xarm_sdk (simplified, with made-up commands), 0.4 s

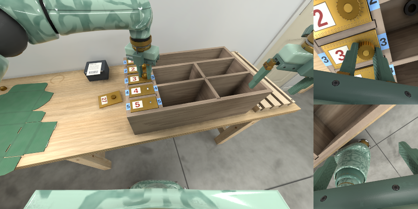R 427 -373 237, 0 1 -100, -21 -98 -1, 110. L 550 50 183, 0 0 -100, -34 -94 0, 27. Base. Head 0 54. Camera 172 0 498, 58 0 -81, 0 -100 0
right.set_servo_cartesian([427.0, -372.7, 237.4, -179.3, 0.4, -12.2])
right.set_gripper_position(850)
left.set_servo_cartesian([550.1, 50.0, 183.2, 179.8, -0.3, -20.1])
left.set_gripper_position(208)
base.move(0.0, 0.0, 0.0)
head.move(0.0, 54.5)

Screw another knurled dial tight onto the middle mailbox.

right.set_servo_cartesian([426.8, -372.7, 237.4, -179.3, 0.4, -12.2])
left.set_servo_cartesian([549.6, 49.1, 183.6, 180.3, -0.6, -70.3])
left.set_gripper_position(162)
base.move(0.1, 0.1, 0.0)
